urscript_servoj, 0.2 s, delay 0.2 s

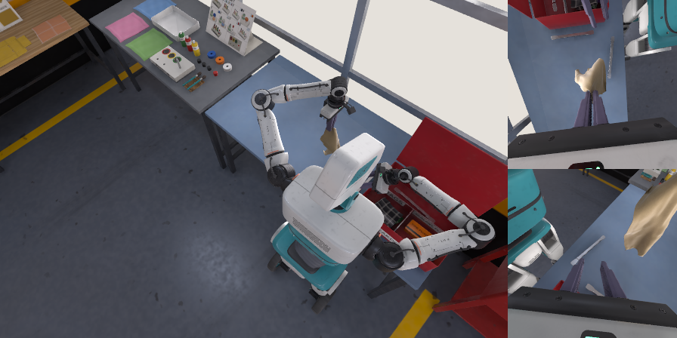R joints 95 37 -101 114 -61 48 -52, 338 36 182, -22 63 -74, 91 40 7, 40. L joints 132 53 -105 105 119 -101 -40, 402 257 348, 1 0 -100, -100 3 -1, 5. Torso joints 399. Base. Camera -379 -138 1489, 30 39 -87, 69 -72 -8
servoj([1.6538, 0.6432, -1.7630, 1.9953, -1.0650, 0.8299, -0.9012]) # right
rq_move(175) # right
servoj([2.3056, 0.9188, -1.8380, 1.8278, 2.0722, -1.7668, -0.6994]) # left
rq_move(245) # left
set_torso([0.399])
set_base([0.000, 0.000, 0.0000])

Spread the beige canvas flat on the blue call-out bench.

servoj([1.5262, 0.8112, -1.7016, 2.0549, -0.9911, 0.6711, -0.9382]) # right
servoj([2.3004, 0.8769, -1.8235, 1.8350, 2.0915, -1.7582, -0.6522]) # left
rq_move(255) # left
set_base([0.000, 0.000, 0.0003])
